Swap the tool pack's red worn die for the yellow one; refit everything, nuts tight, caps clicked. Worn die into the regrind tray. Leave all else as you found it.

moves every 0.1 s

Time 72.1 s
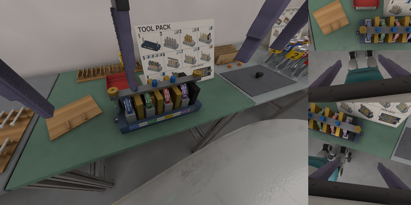C548 R562527310500600500589500545128e613485261 L474535282500600500589500546128e414482238 E473548

hold
R500498500 L500498500
R500492500e500492500 L500492500e500492500
R500485500e500484500 L500484500e500483500
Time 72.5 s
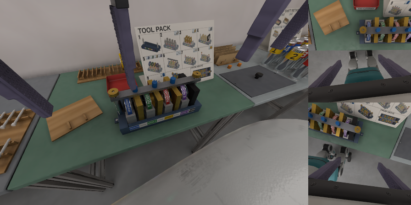C548 R562527310500600500589500545128e613486261 L474535282500600500589500546128e414483238 E473548

R500479500e500479500 L500478500e500479500
R500474500e498478500 L500475500e501479500
R500476500e499479500 L500477500e501480500
R500480500e500480500 L500480500e500480500
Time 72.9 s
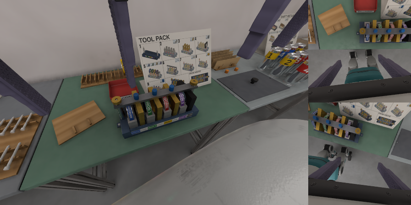C548 R562525310500600500589500545128e612486261 L474534282500600500589500546128e414482238 E473548

R500481500e500480500 L500481500e500480500
R500480500e500480500 L500480500e500480500
R500480500e500480500 L500480500e500480500
R500481500e501480500 L500481500e500480500
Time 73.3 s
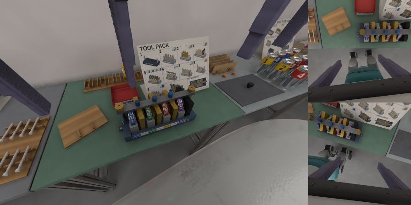C548 R562525310500600500589500545128e612486261 L474534282500600500589500546128e415482238 E473548

R500482500e501481500 L500482500e499480500
R500486500e502482500 L500486500e498481501
R500493500e502489500 L500493500e499489501
hold
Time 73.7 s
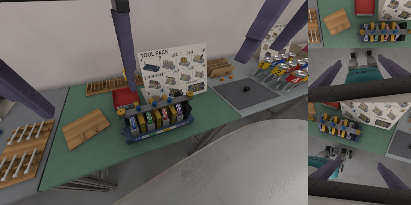C548 R562528310500600500589500545128e613485261 L474536282500600500589500546128e414482239 E473548

hold
hold
hold
hold
B500500497
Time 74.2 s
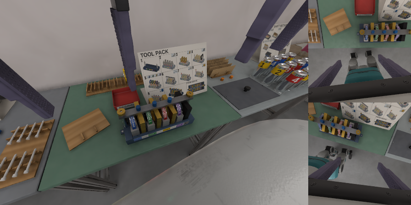C548 R562527310500600500589500545128e613485261 L474536282500600500589500546128e414482239 E473548

B500500492
B500500484
B500500476
L501500500 B500500468
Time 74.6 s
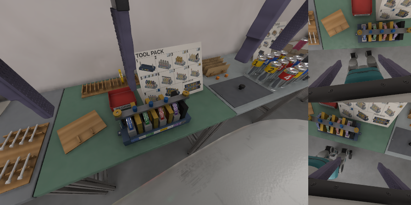C548 R562527310500600500589500545128e613485261 L474536282500600500589500546128e414482239 E473548

B500500461
R501500500 B500500455
B500500449
B500500442
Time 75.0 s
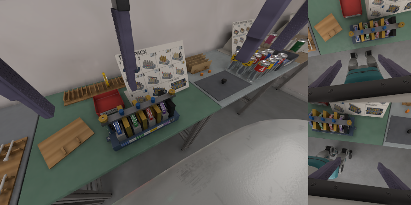C548 R562527310500600500589500545128e614485259 L474536282500600500589500546128e415482241 E473548

B500500437
R501499499 B500500433
B500500429
B500500425
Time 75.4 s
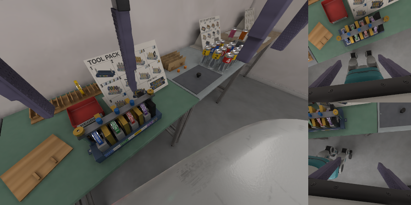C548 R562527310500600500589500545128e613485261 L474536282500600500589500546128e414482239 E473548

R500500500 L501500500 B500500422
B500500420
B500500419
B500500419
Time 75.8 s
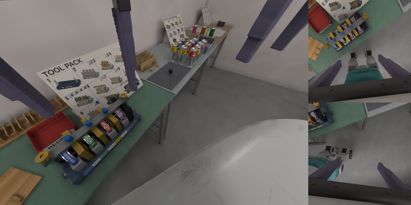C548 R562527310500600500589500545128e613486261 L474536282500600500589500546128e414482239 E473548

B500500419
B500500419
B500500421
B500500424
